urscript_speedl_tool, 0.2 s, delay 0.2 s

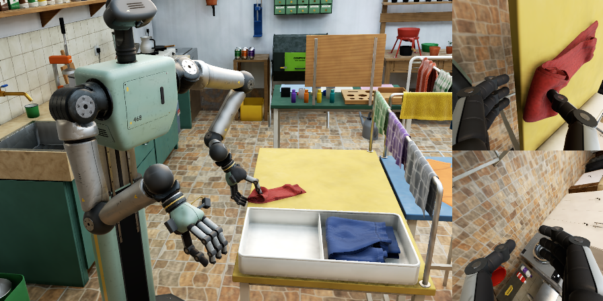R -64 647 901, 53 75 -39, 60 -66 -44, 40, tips 0 -30 145, 23 28 147, 0 28 147, -23 28 147. L 72 864 1617, 55 82 -13, 80 -57 -20, 64, tips 0 43 145, 23 -39 147, 0 -39 147, -23 -39 146. Base. Camera 869, -1 37 93, 100 4 0

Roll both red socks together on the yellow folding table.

speedl(in_tool([0.000, 0.000, 0.000, 0.00, 0.00, 0.00]), a=5) # right
rq_move(175) # right
set_thumb([0.000, 0.000, 0.000]) # right
set_index([0.000, 0.000, 0.000]) # right
set_middle([0.000, 0.000, 0.000]) # right
set_ring([0.000, 0.000, 0.000]) # right
speedl(in_tool([-0.013, -0.039, -0.024, -0.20, -0.03, -0.02]), a=5) # left
rq_move(158) # left
set_thumb([0.000, 0.000, 0.000]) # left
set_index([0.000, 0.000, 0.000]) # left
set_middle([0.000, 0.000, 0.000]) # left
set_ring([0.000, 0.000, 0.000]) # left
set_base([0.000, 0.000, 0.00])
